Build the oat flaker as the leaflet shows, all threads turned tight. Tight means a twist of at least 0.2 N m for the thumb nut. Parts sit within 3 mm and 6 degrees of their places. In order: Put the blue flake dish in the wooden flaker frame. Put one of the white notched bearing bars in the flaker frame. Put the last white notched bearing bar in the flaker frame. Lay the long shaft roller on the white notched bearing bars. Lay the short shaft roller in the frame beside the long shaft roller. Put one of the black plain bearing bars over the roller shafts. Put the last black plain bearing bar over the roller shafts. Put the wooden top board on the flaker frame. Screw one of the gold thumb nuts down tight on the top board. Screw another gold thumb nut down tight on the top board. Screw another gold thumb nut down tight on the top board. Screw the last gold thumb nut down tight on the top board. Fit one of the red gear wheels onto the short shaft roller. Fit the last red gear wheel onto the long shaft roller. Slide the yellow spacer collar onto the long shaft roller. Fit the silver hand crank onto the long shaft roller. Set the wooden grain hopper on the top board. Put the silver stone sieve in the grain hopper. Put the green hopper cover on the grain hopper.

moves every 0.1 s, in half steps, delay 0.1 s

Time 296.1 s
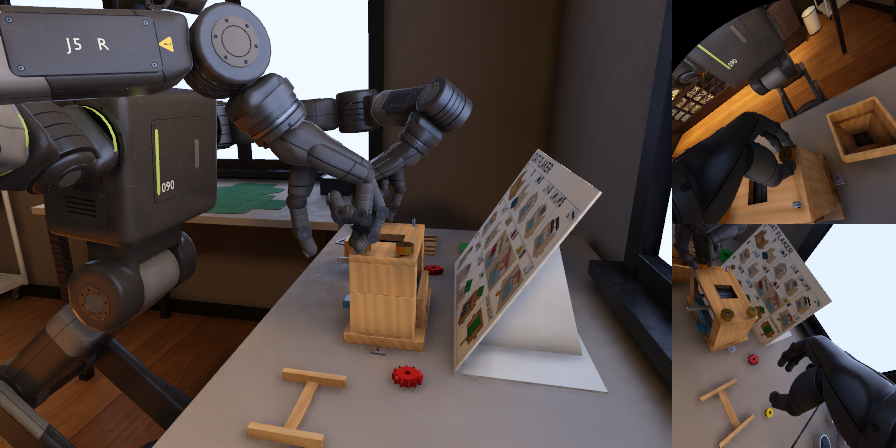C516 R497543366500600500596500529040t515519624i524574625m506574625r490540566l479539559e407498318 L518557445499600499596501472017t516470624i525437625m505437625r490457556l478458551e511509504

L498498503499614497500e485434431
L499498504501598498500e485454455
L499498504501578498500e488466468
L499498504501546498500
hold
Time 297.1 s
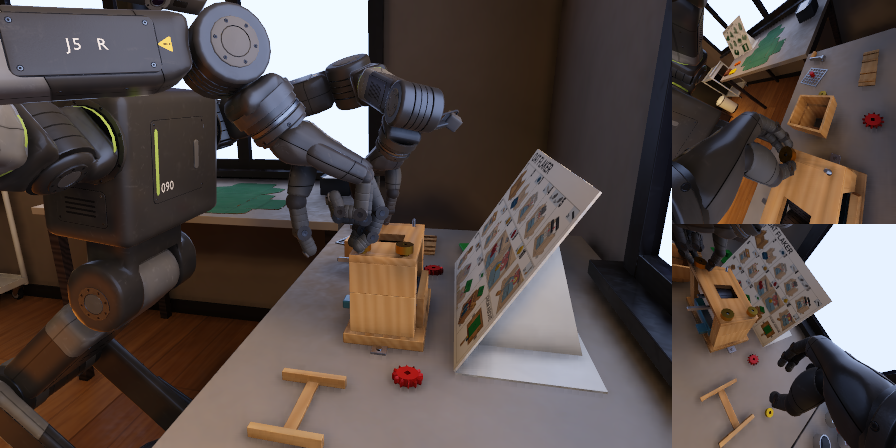C516 R497543366500600500596500529040t515519624i524574625m506574625r490540566l479539559e407499318 L518557445500600501554501416019t515471624i525437626m506436626r490457556l478458551e508497494

L499496504498436499500t501501500i500499500m499499500e504502515
L498496503500410500500t501502499i500498499m500498499
L499498502500392500500t501502499i500497499m500498499e506508551
L499500504500384500500t501503500i500497500m500497500e504504571
L499498504500384500500t500502500m500498500
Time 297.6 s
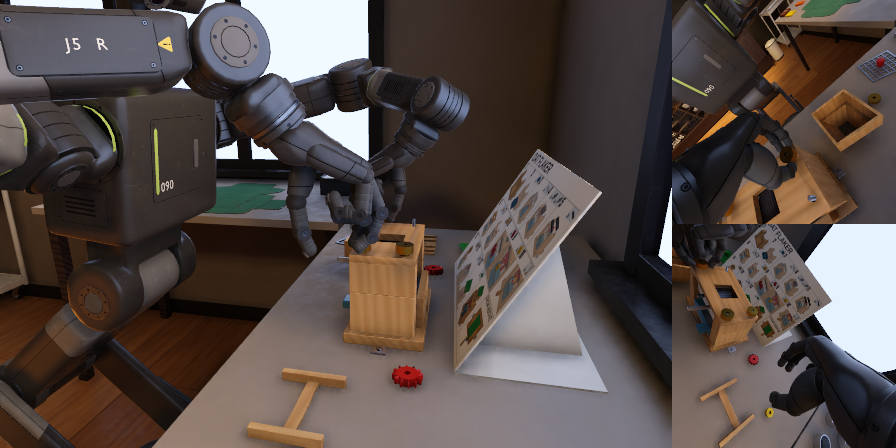C516 R497543366500600500596500529040t515519624i524574625m506574625r490540566l479539559e407498318 L518557445500600500598500481025t516474624i525434625m505433625r490457556l478458551e509499504

L498498503498382499500i500498500r500501501l500501501
L498498503498380499500i499499500m501499500r500501502l500502504
L498496503498382499500i499499500r500502506l500501503
L496498502498384499500r500501504l501501506e467482601
L496498502498384499500r500503504e459460588
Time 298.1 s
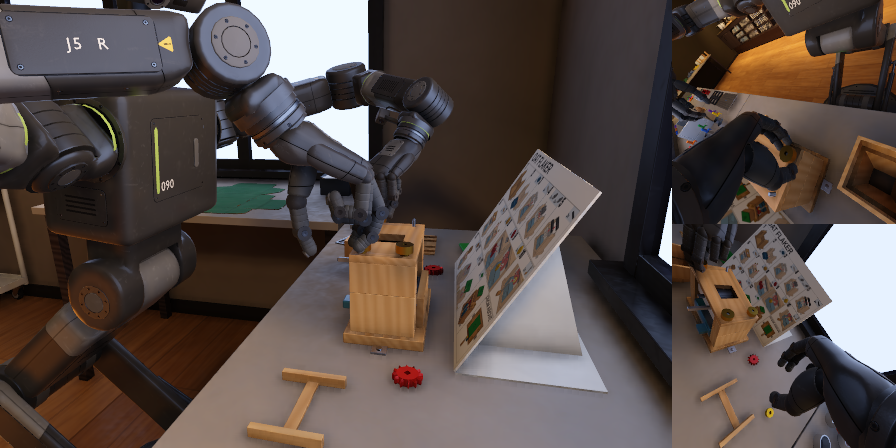C516 R497543366500600500596500529040t515519624i524574625m506574625r490540566l479539559e407498318 L518557446500600501565499576028t516475624i524432625m506432625r490459561l478460555e505497530

L496498502498384499500t499500501r500502503l501501504
L496498502498394499500r500501503l500500502e453428540
L497494501498406499500l500500501
L497498501498420499500e450388470
L497498501497440501500r500499501
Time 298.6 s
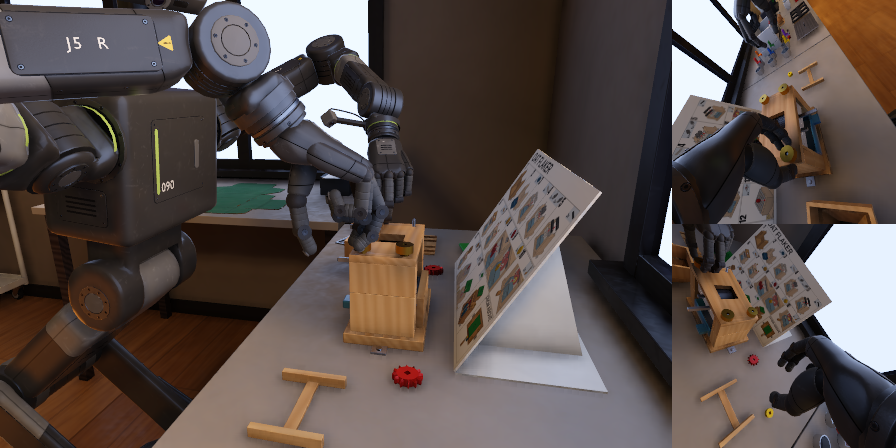C516 R497543366500600500596500529040t515519624i524574625m506574625r490540566l479539559e407499318 L518557446500600501482499598028t515475625i524431625m506432625r490461564l478461559e493477537

L497496501497454501500r500499501
L499498502500462500500r500499501e468438451
L499498502503464499500r500500501e479462466
L499498502500464500500e488480479
L498498503500462500500e493488485
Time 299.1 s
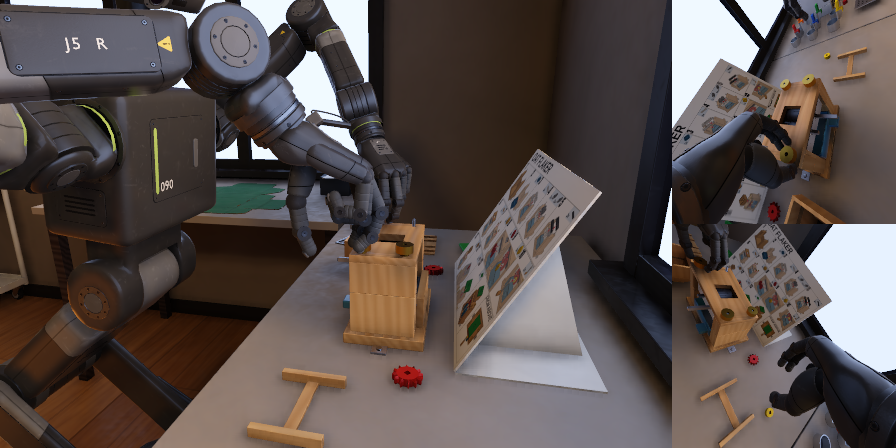C516 R497543366500600500596500529040t515519624i524574625m506574625r490540566l479539559e407498318 L518557445500600500448500586028t515475625i524431625m506432625r490460566l479461559e485462527

L498500503500452500500e508508498
L500498500500438500500e527532507
L502498501498428499500e531534497
L502496501498416499500
L500498500500400500500e532518437
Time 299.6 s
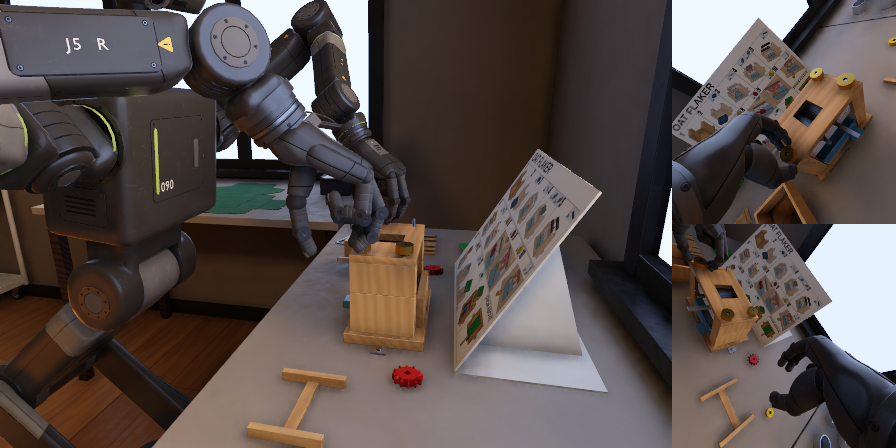C516 R497543366500600500596500529040t515519624i524574625m506574625r490540566l479539559e407498318 L518557446500600500411500545028t515475625i524431625m506432625r490460566l479461559e490466524

L498498499500386500500e532518415
L499500502500382500500
L499498502501380498500e514510393
L497498501502380501500e530544414
L498500503502380501500
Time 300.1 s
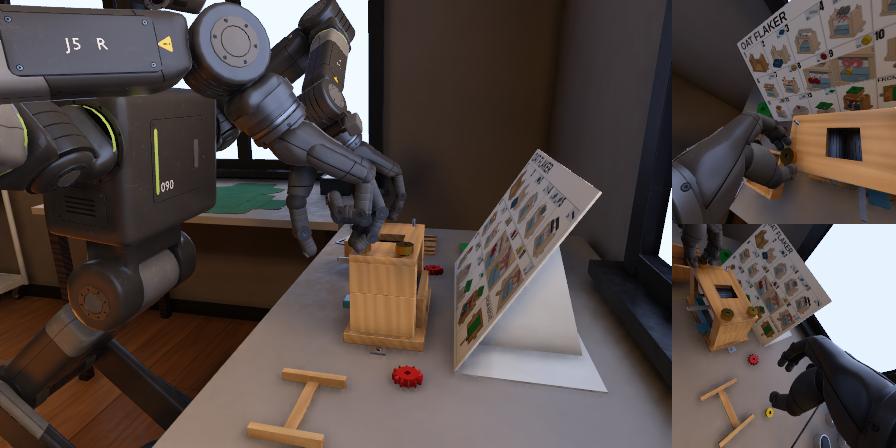C516 R497543366500600500596500529040t515519624i524574625m506574625r490540566l479539559e407498318 L518556445501600500415500447028t515475625i524431625m506432625r490460566l479461559e497472502

L498502506501380503500
L498498503500386500500e503520436
L497500501500394500500
L497502501502404501500e486498449
L498504503502416501500e458466434
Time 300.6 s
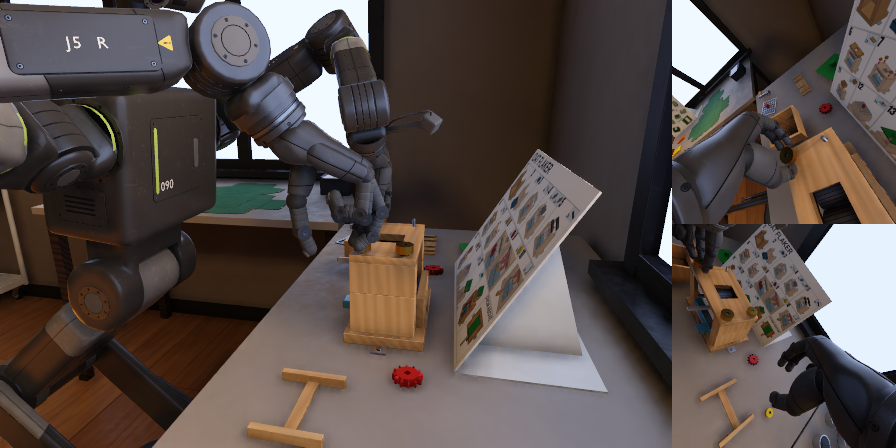C516 R497543366500600500596500529040t515519624i524574625m506574625r490540566l479539559e407498318 L518557445499600500498500400028t515475625i524431625m506432625r490460566l479461559e498478487

L501496503501434498500e441450430
L499494502498462499500
L499496502e487490486
hold
hold
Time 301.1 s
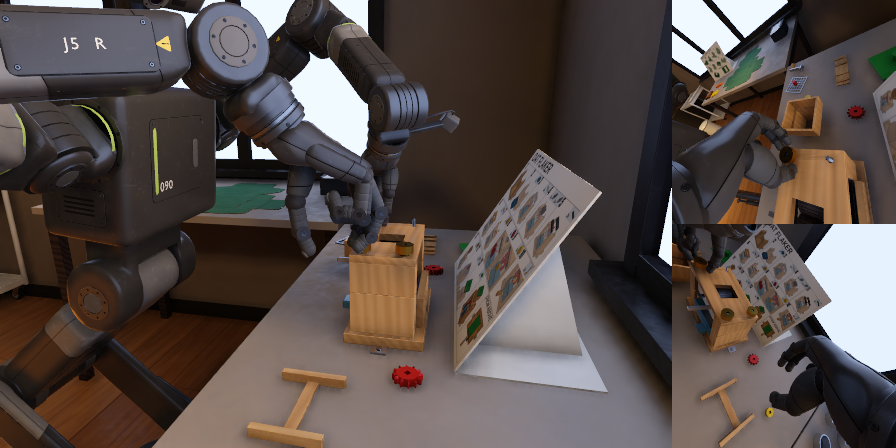C516 R497543366500600500596500529040t515519624i524574625m506574625r490540566l479539559e407498318 L518557445500600500529500404028t515475625i524431625m506432625r490460566l479461559e491471478

Lt500498500m500501500
Lt500493500i500504500m500505500
L496498502501508498500
L498500503501546498500t500494500i500505500m500505500e511504522
L498500503500586500500t500500499i500505500m500501500e525508549
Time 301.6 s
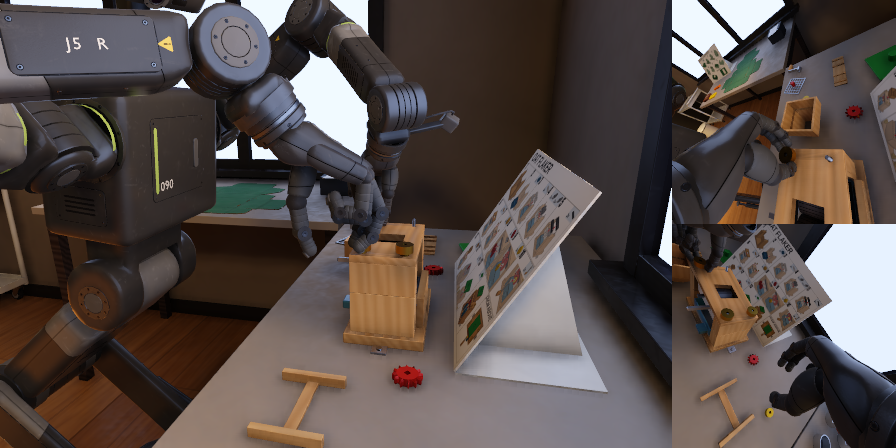C516 R497543366500600500596500529040t515519624i524574625m506574625r490540566l479539559e407498318 L518557445500600501517501401021t516472625i524435625m506436626r490460566l479461559e491471479

L498500503499610502500i500505500e531512565
L498498503500614500500t500491498i499502500m500503499e527510570
L498498503500614500500t501478494i498506498m500509497r500499498l500500498e527514577
L496498502500614500500t502467488i498511495m499513494r500500497e527520587
L498498503500612500500t502465485i498514494m499515493l501500497
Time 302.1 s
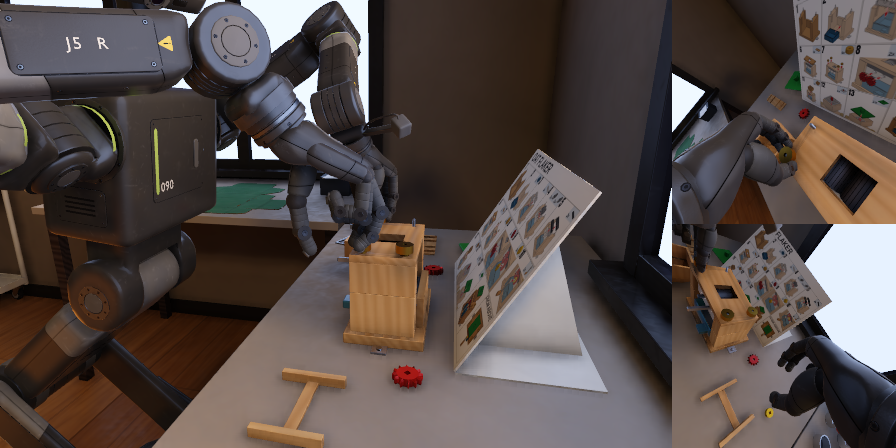C516 R497543366500600500596500529040t515519624i524574625m506574625r490540566l479539559e407498318 L518557445500600500427500432017t517470625i524437625m506437625r490460564l478461558e498475498

L499498504498614499500t501467486r500500497
L498498506498614499500r500500497l501499498
L499498504500614500500r500500497l501499498
L499498504500614500500r500500497l500500498e491528615
L499498504500612500500t500468487l500500498
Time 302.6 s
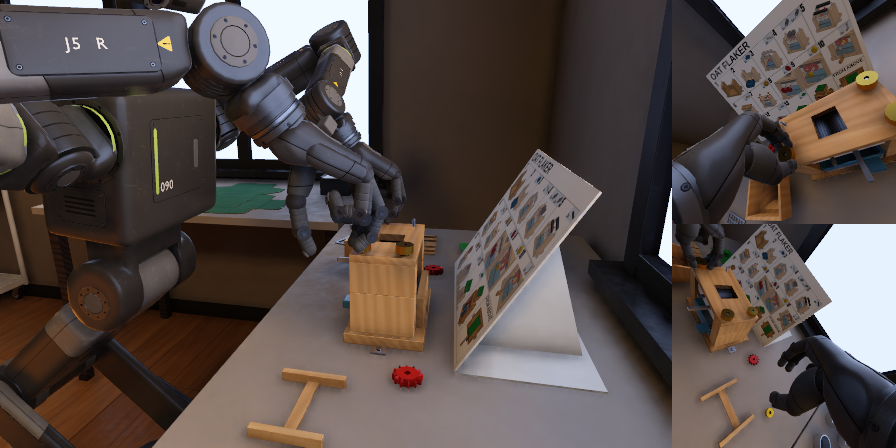C516 R497543366500600500596500529040t515519624i524574625m506574625r490540566l479539559e407498318 L517557445500600500403500525016t517469625i524438625m506437625r490460560l479460554e499479525

L501498506498602499500r500499497l500500498e482530592
L501498506500590500500
L499498504500582500500l500499498
L502498504499576502500
L502498504497574501500t500469487r499499499e506550531
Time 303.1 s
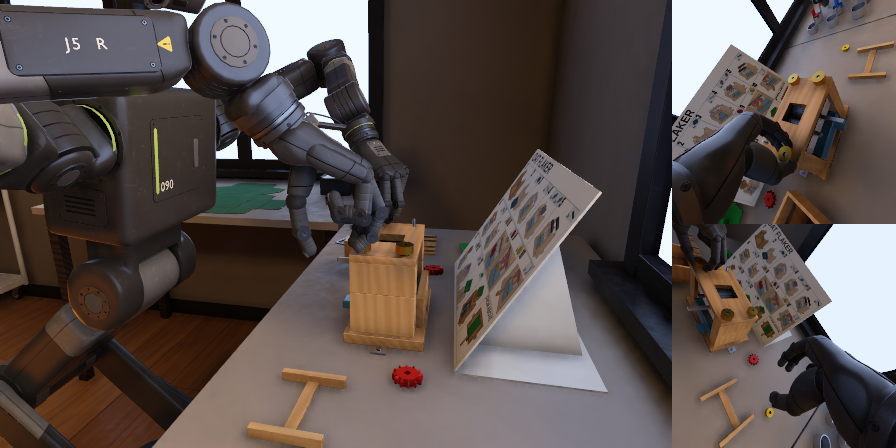C516 R497543366500600500596500529040t515519624i524574625m506574625r490540566l479539559e407498318 L517557445500600501451499587016t517469625i524437625m506437625r491459557l479459552e496486541

L502498504497572501500
L502498504497572501500
L502498501499568502500m500516493r500498499l500499499
L502498501499562502500
L502498501500556500500
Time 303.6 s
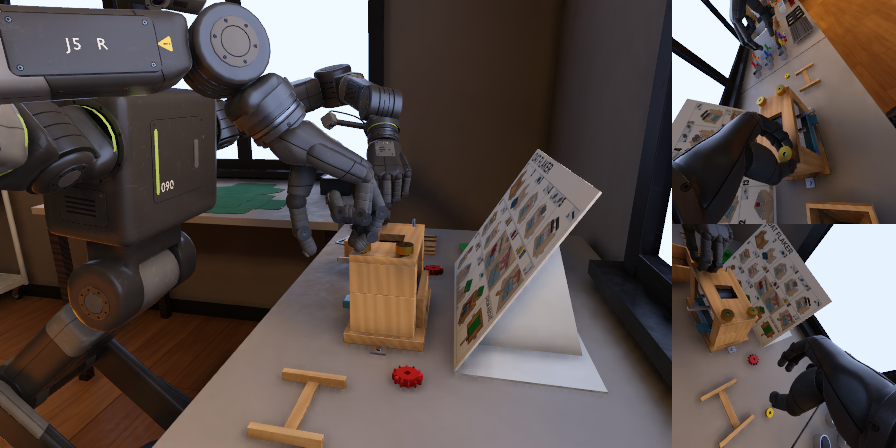C516 R497543366500600500596500529040t515519624i524574625m506574625r490540566l479539559e407499318 L518557446500600500509500600016t517469625i524437625m506437625r490457556l478458551e500500543

L502498501500552500500
L502498501500548500500
L500498500499546502500
L500498500499548502500e516510467
L500498500500548500500
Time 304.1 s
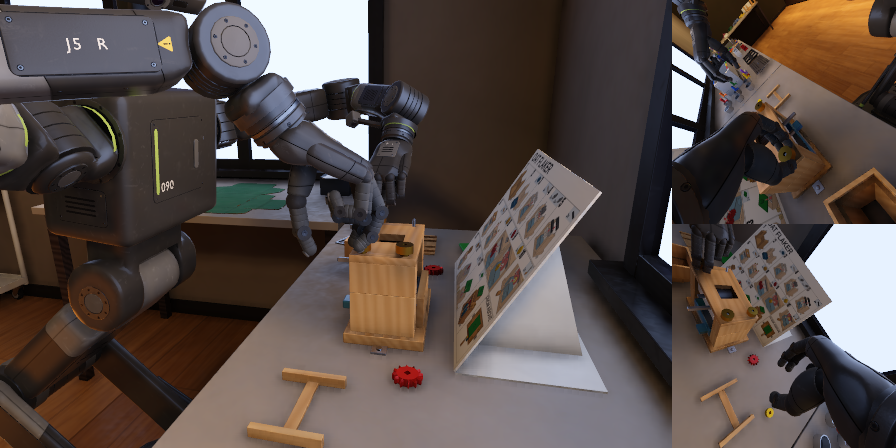C516 R497543366500600500596500529040t515519624i524574625m506574625r490540566l479539559e407499318 L518557446500600500551500586016t517469625i524437625m506437625r490457556l478458550e504506536

L500498500500548500500
L499498502502548501500t498469487
L499498502502546501500
L499498502500546500500
L499498502500534500500
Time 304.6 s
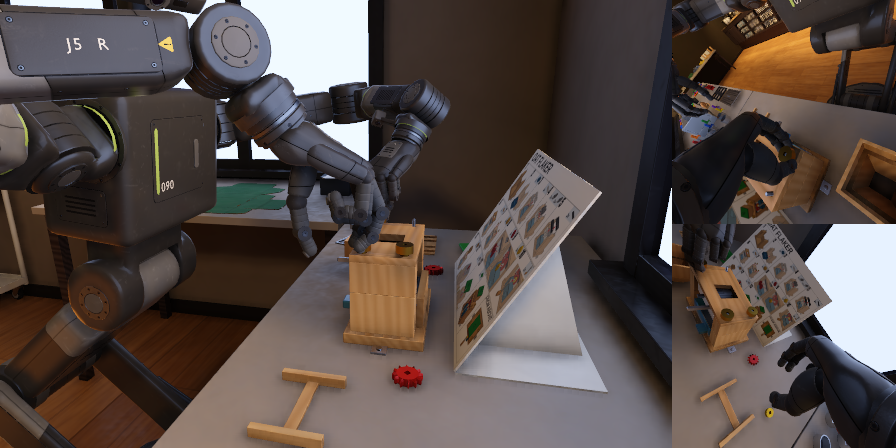C516 R497543366500600500596500529040t515519624i524574625m506574625r490540566l479539559e407498318 L518558446501600500581500558017t517469625i524437625m506437625r490457556l478458550e508509527

hold
L499498502500506500500
Le499494497
hold
hold
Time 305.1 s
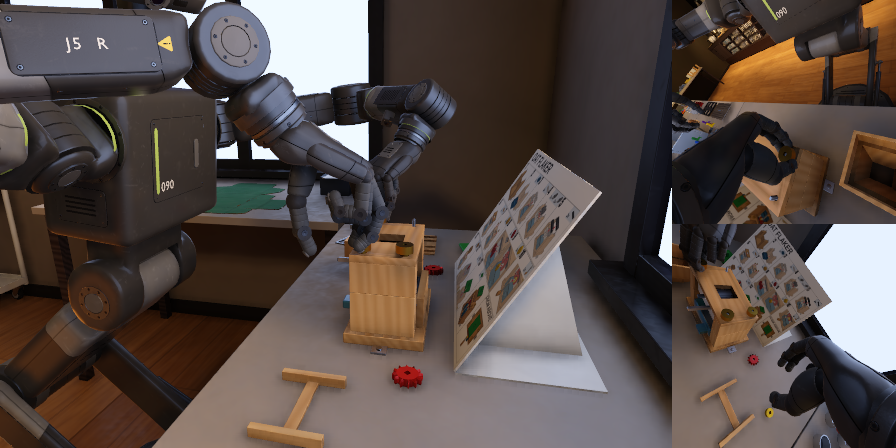C516 R497543366500600500596500529040t515519624i524574625m506574625r490540566l479539559e407498318 L518557446501600500585500552017t518469625i524437625m506437625r490457556l478458550e508508525

L498498503500524500500
L499498502502546501500t496469487
L499498502502558501500
L499496502500556500500e508498447
L498498503500536500500t494469487
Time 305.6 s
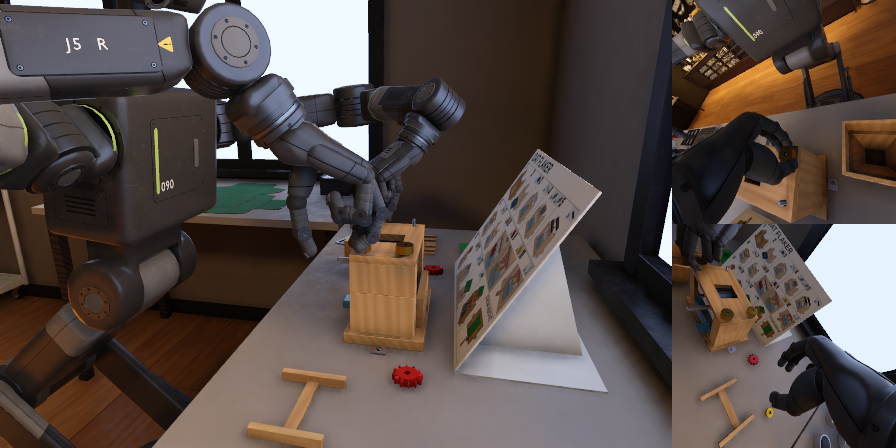C516 R497543366500600500596500529040t515519624i524574625m506574625r490540566l479539559e407498318 L518557445500600500598500520017t519469625i524436625m506438625r490457556l478458550e510509515

L497498505500516500500
hold
hold
L498498506500518500500
L498498506500536500500
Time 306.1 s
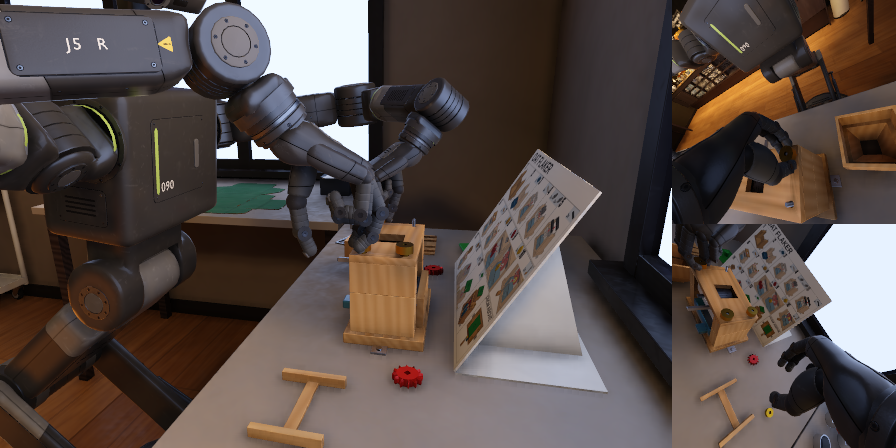C516 R497543366500600500596500529040t515519624i524574625m506574625r490540566l479539559e407498318 L518558445500600499600500509016t516469625i524436625m505439625r490457556l478458550e510509513

L498498506502544501500
L499496509503542499500e500496468
L499496509501528498500t495470487i497516495m500512494e499492480
hold
hold
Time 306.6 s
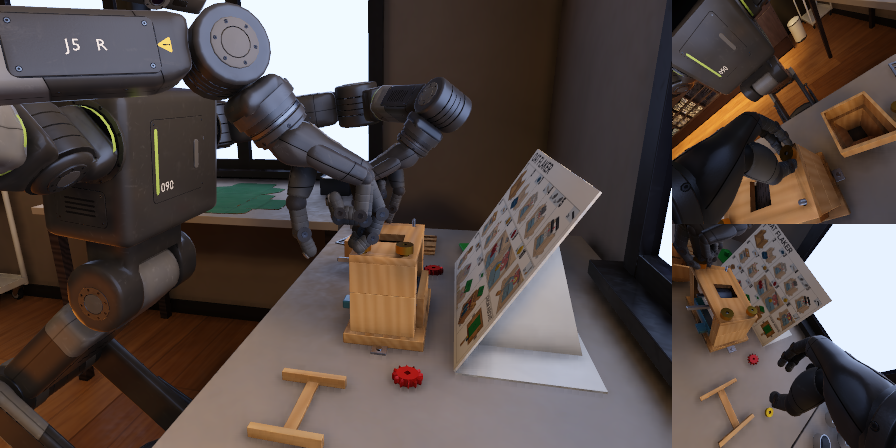C516 R497543366500600500596500529040t515519624i524574625m506574625r490540566l479539559e407498318 L518557445501600500598499482015t518468625i524436625m504440625r490457556l478458550e511509507

hold
Lt493470487i498517494
L499498509502510501500
L499498509500528500500e499484477
L499496509500540500500e494464469
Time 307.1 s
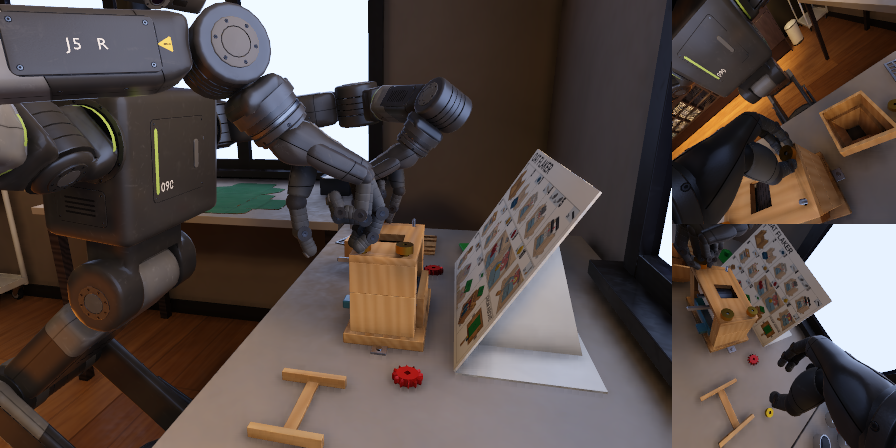C516 R497543366500600500596500529040t515519624i524574625m506574625r490540566l479539559e407498318 L518558445500600499597500474015t518468625i524436625m504440624r490457556l478458550e511508505

L500496510501544498500e493462468
L500496510503536499500t491470487e494476474
hold
L502496511500508500500
hold
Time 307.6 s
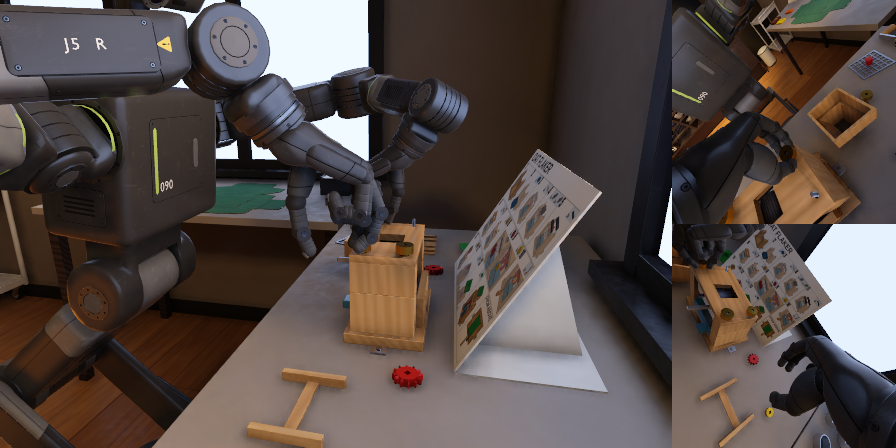C516 R497543366500600500596500529040t515519624i524574625m506574625r490540566l479539559e407498318 L518557445500600500588500453015t518468625i524436625m504440624r490457556l478458550e510503500

hold
Lt497478492i498513496m501509496
Lt497492498i499504499m501503499
Lt500501500i500499500m500499500
Lt499501500i500499500m500498500
L502498511t499502500i500498500m500498500
Lt499502500i500498500m500498500
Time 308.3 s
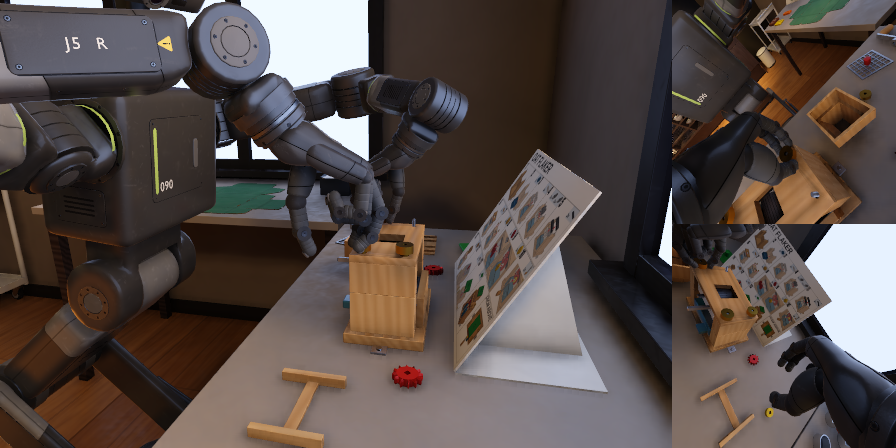C516 R497543366500600500596500529040t515519624i524574625m506574625r490540566l479539559e407498318 L518557446500600500588500452020t518471625i524435626m503436625r490457556l478458550e510503500

Lt499506499i500494500m501496499r500501501l500501501
Lt498510499i500490500m501489499r500501502l501503503
Lt498508500i500493500m501487500r500502506l500501504
L497498501i499497500m502493500r500501504l501502504
Lt499501500r500502506l501501505
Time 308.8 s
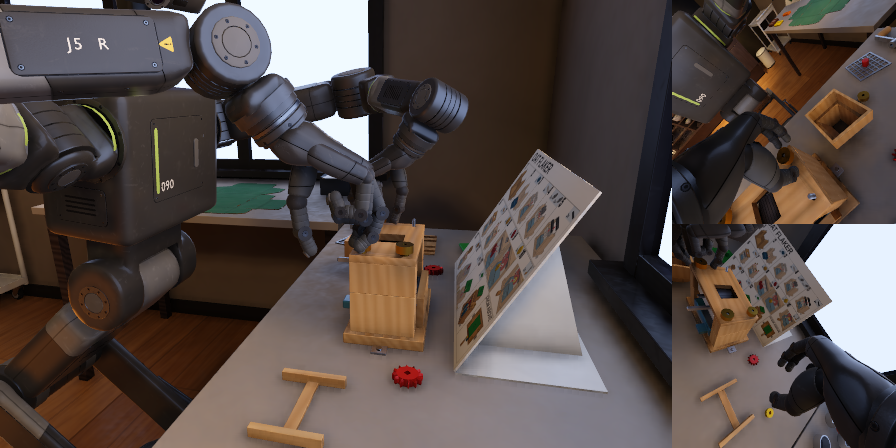C516 R497543366500600500596500529040t515519624i524574625m506574625r490540566l479539559e407498318 L518557446500600500588500452041t516481625i524425626m504424625r490459560l478460554e510503500

Lm502502501r500501505
L498496503m501501501l500500503
L498488503
L498476503500498500500r500500501l500500501e495476497
L500462507500490500500l500500501e492464504
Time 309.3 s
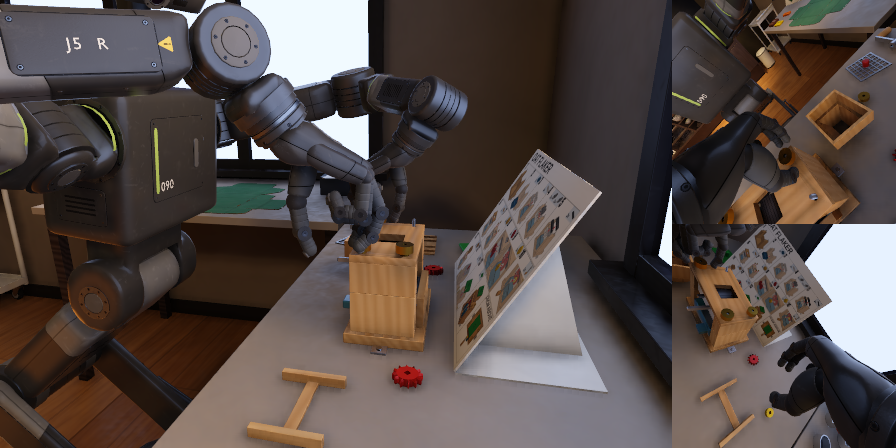C516 R497543366500600500596500529040t515519624i524574625m506574625r490540566l479539559e407498318 L518555446500600500588500452039t516480624i523426626m506425626r490460565l479461559e509501500

L498454513500476500500e493464517
L500462524500454500500e495478545
L502474533500434500500
L504488544500420500500
L505498549500414500500
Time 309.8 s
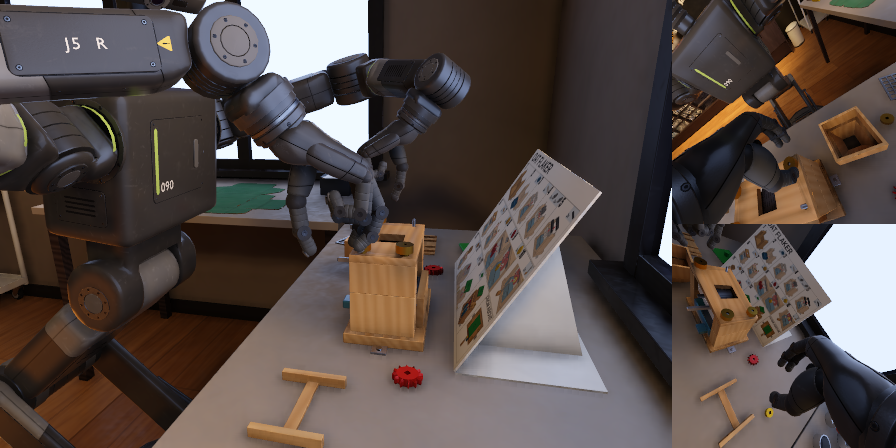C516 R497543366500600500596500529040t515519624i524574625m506574625r490540566l479539559e407498318 L519548452500600500600500496039t516480624i523426626m506425626r490460566l478461559e508496514

L507504556498410499500
L507510561498408499500e466504623
L505514567500408500500e453500623
L505516569500412500500e445506618
L507518571500412500500e438516615
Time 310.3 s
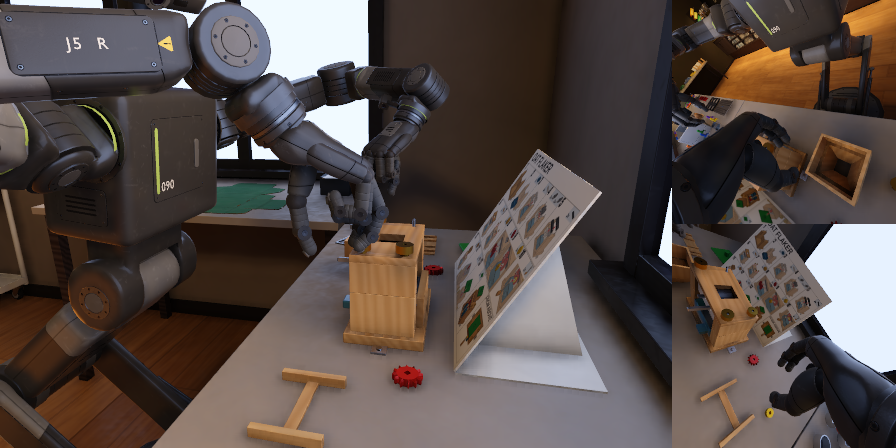C516 R497543366500600500596500529040t515519624i524574625m506574625r490540566l479539559e407498318 L521551468501600501572499569039t516480624i523426626m506425626r490460566l478461559e498497545

L509522572498410499500e425516611
L507524571498410499500e421520601
L504528571499410502500e417528591
L503526566500410500500e414528582
L500534563500410500500e419546571
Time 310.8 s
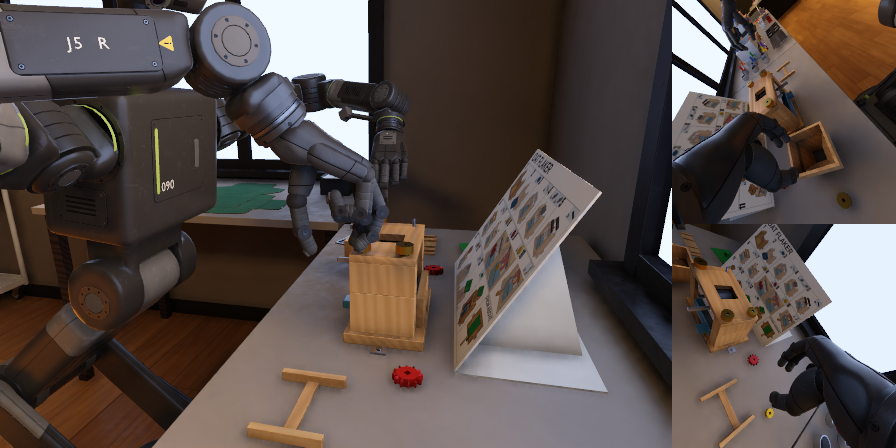C516 R497543366500600500596500529040t515519624i524574625m506574625r490540566l479539559e407499318 L523558486500600500499500600039t516480624i523426626m506425626r490460566l478461559e477503570

L501538559500410500500e425558560
L501542554500410500500
L500550546500410500500
L500554539501412498500
L498564530503422499500
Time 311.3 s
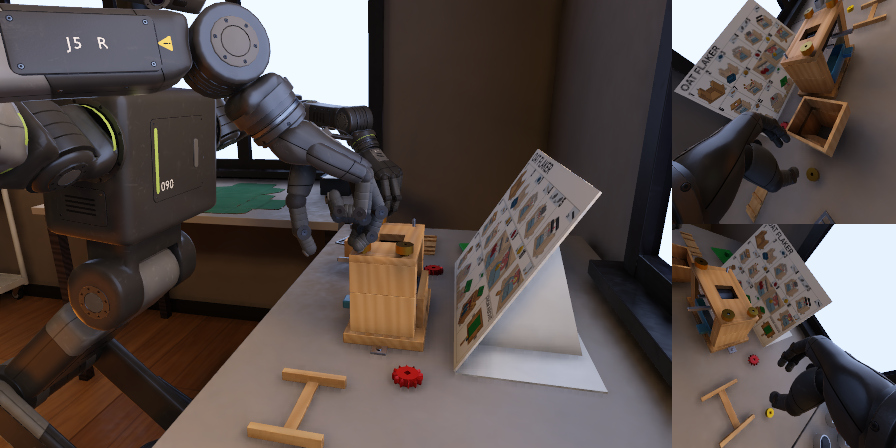C516 R497543366500600500596500529040t515519624i524574625m506574625r490540566l479539559e407498318 L522570499500600500428500569039t516480624i523426626m506425626r490460566l478461559e461515581

L497568522500438500500
L496558512500462500500
L498544506500480500500
L499522502501492498500
hold
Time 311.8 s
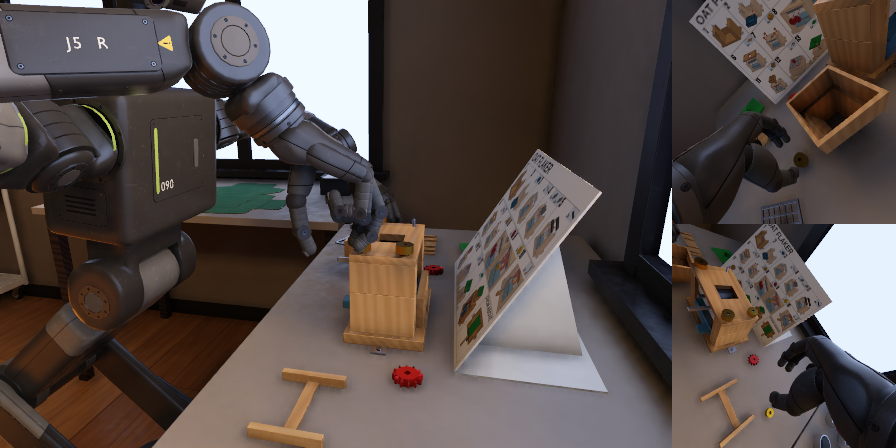C516 R497543366500600500596500529040t515519624i524574625m506574625r490540566l479539559e407498318 L522583502500600500410500543039t516480624i523426626m506425626r490460566l478461559e462517581

hold
hold
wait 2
L501500498
hold
hold
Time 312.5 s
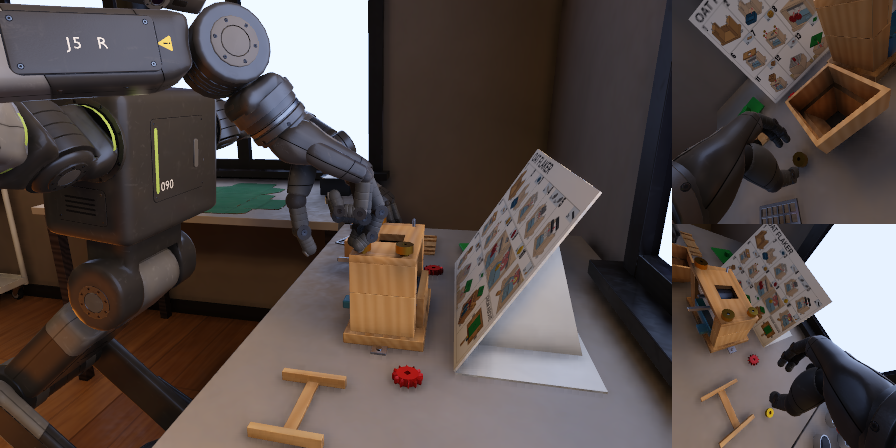C516 R497543366500600500596500529040t515519624i524574625m506574625r490540566l479539559e407498318 L522584502501600500410500543039t516480624i523426626m506425626r490460566l478461559e463517580

L500498500
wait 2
L498512499t499499500i500501500m500501500
L498526499
L496540499
L498542499
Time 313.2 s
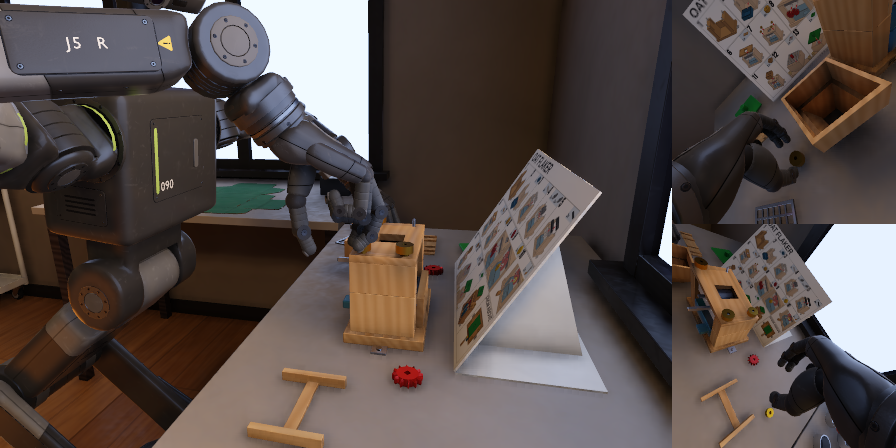C516 R497543366500600500596500529040t515519624i524574625m506574625r490540566l479539559e407498318 L522588502500600500410500543038t515480624i523427626m506426626r490460566l478461559e464517580

L498538499e508512496
L500526500
L499514502
L500502500500500500500
hold
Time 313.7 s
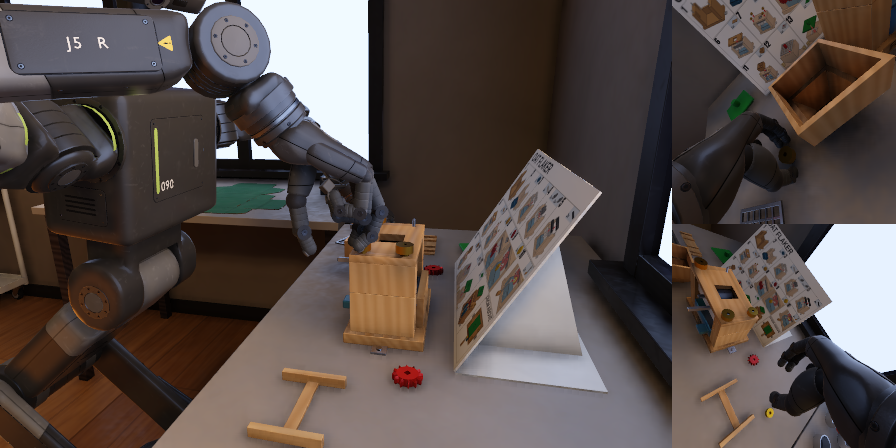C516 R497543366500600500596500529040t515519624i524574625m506574625r490540566l479539559e407498318 L522595502500600500410500543038t515479624i523427626m506426626r490460566l478461559e466519579

hold
Lt500498500i500504500m500504500
Lt500496500i500506500m500506500
Lt500496500i500506500m500506500
Lt500496500i500506500m500506500
Lt500496500i500506500m500506500
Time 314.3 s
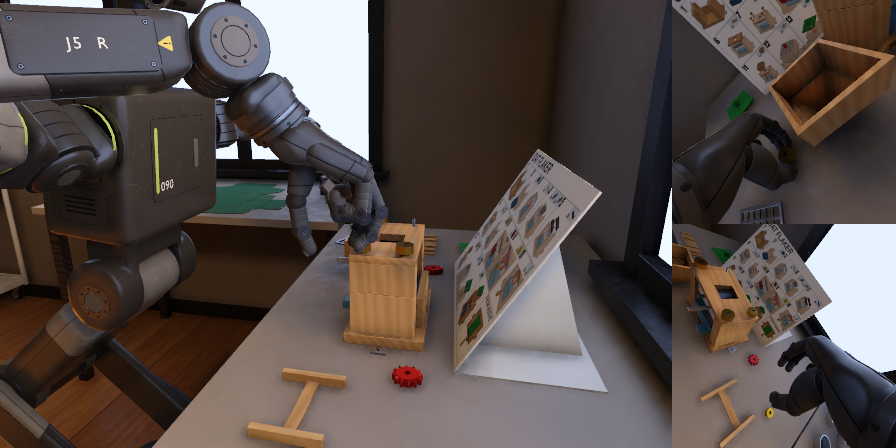C516 R497543366500600500596500529040t515519624i524574625m506574625r490540566l479539559e407498318 L522595502500600500410500543027t515475624i523433626m506433626r490460566l478461559e466519579

Lt500496500i500506500m500506500
Lt500496500i500506500m500506500
Lt500501500i500507499m500501499
Lt501493498i500503498m500503498
Lt501486496i499505498m500506497r500500497l501499498
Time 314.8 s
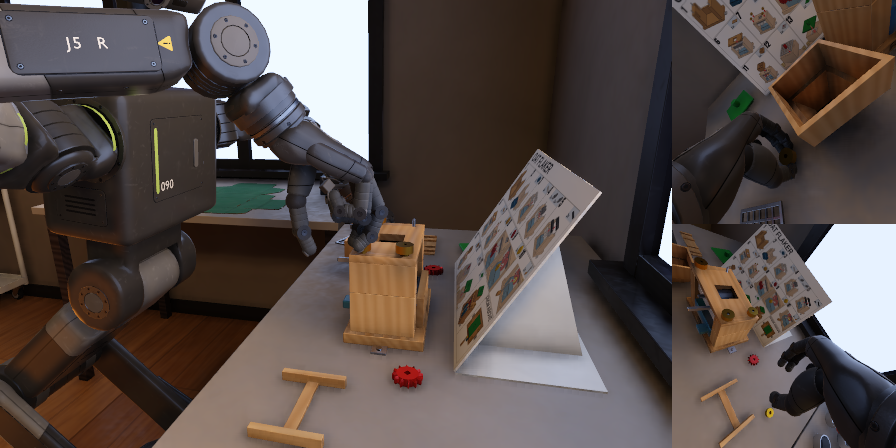C516 R497543366500600500596500529040t515519624i524574625m506574625r490540566l479539559e407498318 L522595502500600500410500543021t515475625i524440626m506438625r490460566l478461559e466519579

L500498500t502482495m500507497
L500490500t501487497m500506498r500500497l501499497
L500478500i499506498r500500497
L503458499500496500500m499507497r500500497l500500498
L509438501500488500500t501487497r500500497l500500498
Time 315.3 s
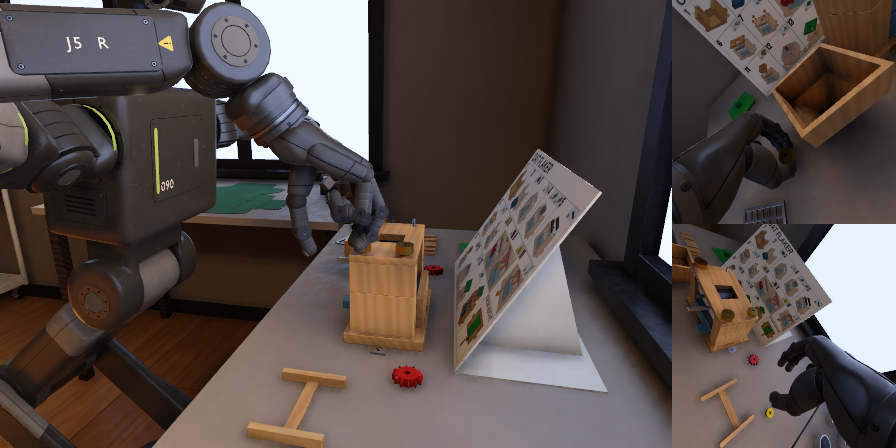C516 R497543366500600500596500529040t515519624i524574625m506574625r490540566l479539559e407498318 L522591502500600500409500542019t515472624i524439625m506438625r490460561l479460556e465518579

L516420499500470500500t501485496i499507498m499508497r500500497l500500498
L522412493500452500500t501483496m500508497l500499498
L525414478500432500500t501483495i498508497r500499497l500499498
L527420465502418501500l500499498e601448431
Re498502499 L522426447502414501500m500509496l500499498e617434401
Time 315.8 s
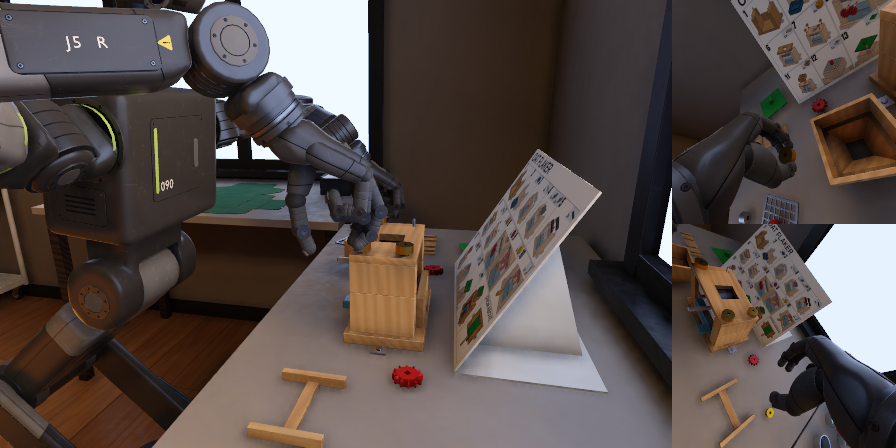C516 R497543366500600500596500529040t515519624i524574625m506574625r490540566l479539559e407498318 L527570499499600500400499496018t515472624i524439625m506438625r490459557l478459552e476512573

L519426433501410498500r499499499e619426373
L516436421503410499500e611436353
L513436407502412501500e589422336
L508444396502412501500r500498499e562406322
L506446392501412498500e530394316
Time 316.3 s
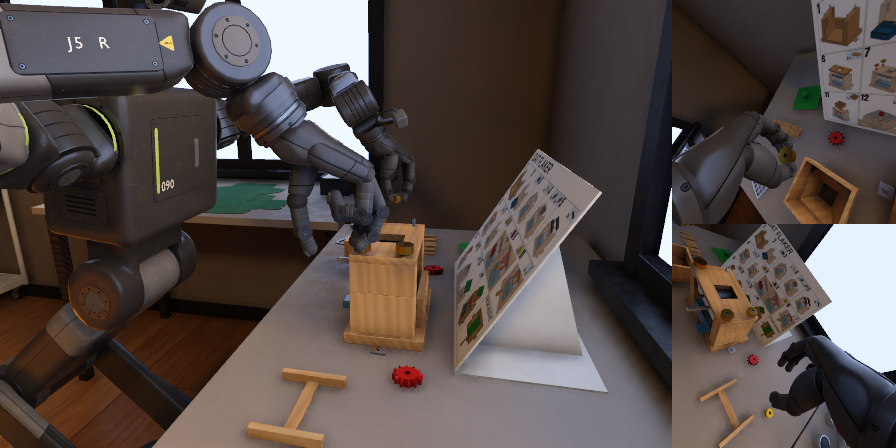C516 R497543366500600500596500529040t515519624i524574625m506574625r490540566l479539559e407498318 L532554478499600500432499426018t515472624i523439625m506438625r490458556l478458551e501492535

L505454391501414498500e503406313
L503464390501416498500e486432320
L503480390500420500500e490480332
L504494396498430499500e496522361
L503514419497450501500e502542395
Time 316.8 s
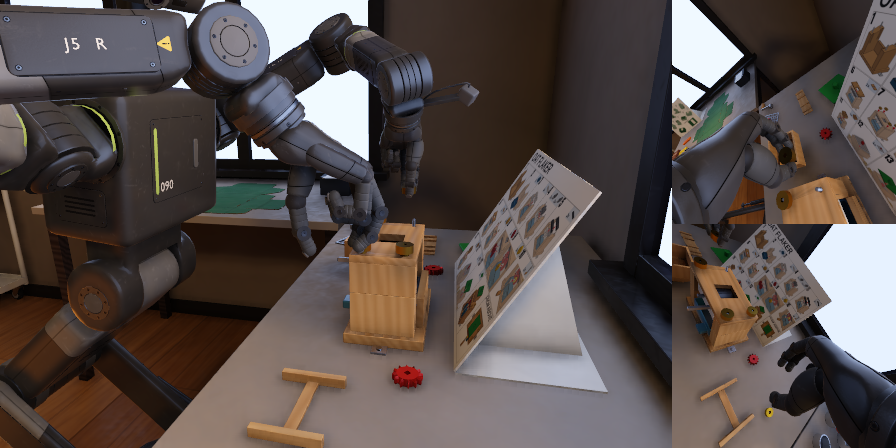C516 R497543366500600500596500529040t515519624i524574625m506574625r490540566l479539559e407498318 L533547449500600501498501400018t515472624i523439625m506438625r490457556l478458551e501480492

L501524442497470501500
L500522471498486499500
L500516490
L497508501
hold
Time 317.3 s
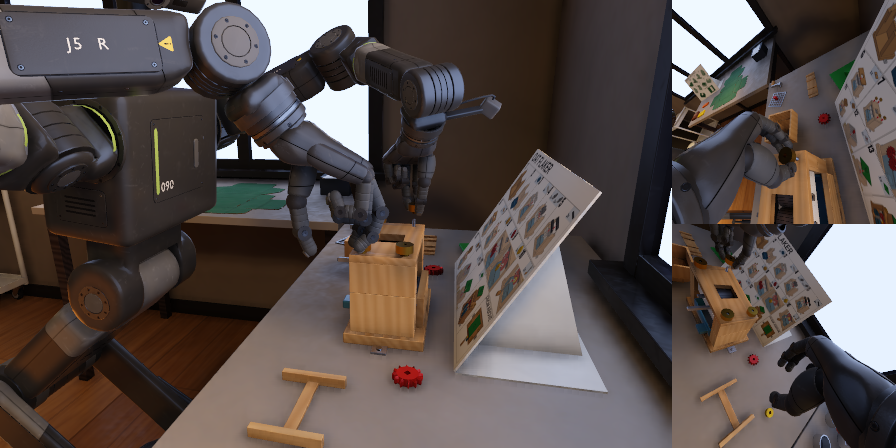C516 R497543366500600500596500529040t515519624i524574625m506574625r490540566l479539559e407498318 L533552441500600500513500401018t515472624i523439625m506438625r490457556l478458551e501487482

hold
hold
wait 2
L498496506
hold
hold
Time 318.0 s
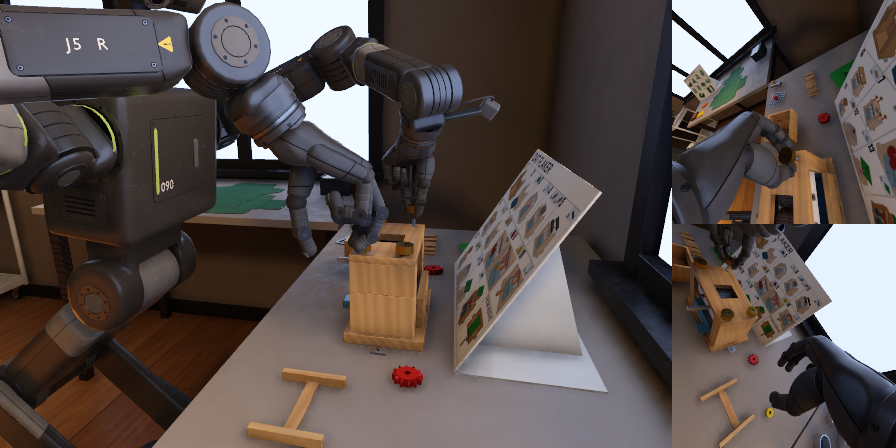C516 R497543366500600500596500529040t515519624i524574625m506574625r490540566l479539559e407498318 L533552441500600500512500401018t515472624i523439625m506438625r490457556l478458551e501486482

hold
L498504503
L497508505
L497514505
L498518503500500500500
L498518503
